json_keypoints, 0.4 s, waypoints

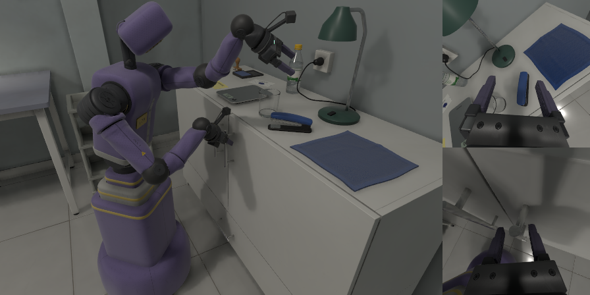R 360 157 158, 26 72 -65, 94 -34 0, 40. L 577 91 490, 75 36 -56, 11 -90 -43, 68. Camera 629 -755 679, -26 83 -50, 95 30 0
{"right": {"points": [328.4, 70.8, 236.2, 331.5, 166.8, 158.4, 387.6, 146.4, 158.4]}, "left": {"points": [487.5, 47.8, 556.7, 582.1, 51.8, 471.0, 572.4, 130.2, 508.8]}}

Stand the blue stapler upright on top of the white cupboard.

{"right": {"points": [307.8, 25.3, 272.0, 311.0, 121.4, 194.1, 367.0, 101.0, 194.1]}, "left": {"points": [487.9, 47.9, 556.0, 582.4, 52.0, 470.2, 572.8, 130.4, 508.0]}}
